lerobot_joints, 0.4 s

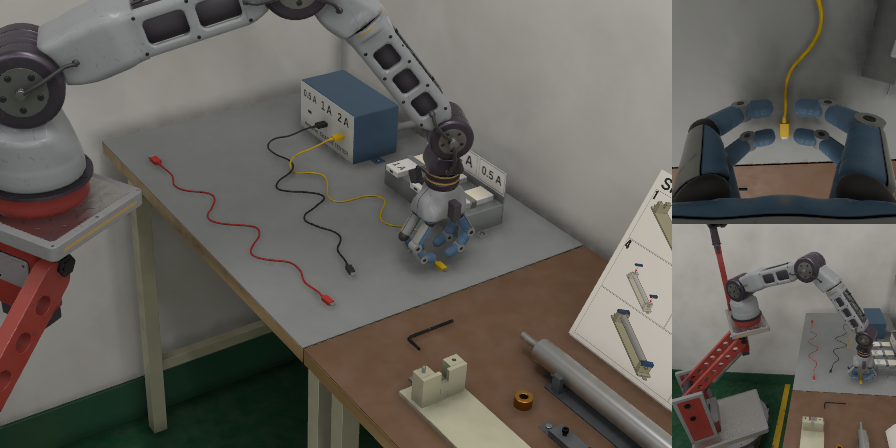R joints 49 66 77 4 38 -23, 657 -488 15, 2 4 -100, 88 -48 0, 20, tips 18 -18 130, 18 19 129, -18 18 129, -18 -18 129. Torso joints 527. Base. Camera -879 -1163 1096, 74 42 -52, 51 -86 2
{"j1.pos": 48.5, "j2.pos": 66.2, "j3.pos": 76.7, "j4.pos": 3.6, "j5.pos": 38.0, "j6.pos": -22.5, "grip.pos": 16, "thumb_x.pos": 18.4, "thumb_y.pos": -17.7, "thumb_z.pos": 129.6, "index_x.pos": 18.4, "index_y.pos": 18.6, "index_z.pos": 129.4, "middle_x.pos": -18.4, "middle_y.pos": 18.0, "middle_z.pos": 129.2, "ring_x.pos": -18.4, "ring_y.pos": -18.0, "ring_z.pos": 129.3, "t1.pos": 526.6, "forward.pos": 0.0, "left.pos": 0.0, "turn_left.pos": 0.0}

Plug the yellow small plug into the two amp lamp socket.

{"j1.pos": 48.7, "j2.pos": 68.3, "j3.pos": 75.6, "j4.pos": 4.1, "j5.pos": 36.5, "j6.pos": -21.8, "grip.pos": 9, "thumb_x.pos": 18.4, "thumb_y.pos": -17.9, "thumb_z.pos": 130.5, "index_x.pos": 18.4, "index_y.pos": 16.6, "index_z.pos": 130.1, "middle_x.pos": -18.4, "middle_y.pos": 16.0, "middle_z.pos": 129.9, "ring_x.pos": -18.4, "ring_y.pos": -15.9, "ring_z.pos": 130.0, "t1.pos": 526.6, "forward.pos": 0.0, "left.pos": 0.0, "turn_left.pos": 0.0}
